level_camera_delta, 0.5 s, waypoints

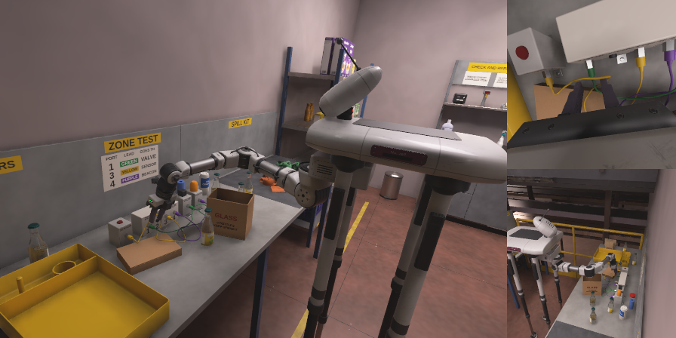R -354 605 1044, -30 95 9, 51 8 86, 32. Base. Camera 1562, 3 32 95, 100 -9 0

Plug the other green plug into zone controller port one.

R560395465506501501540 B500500500
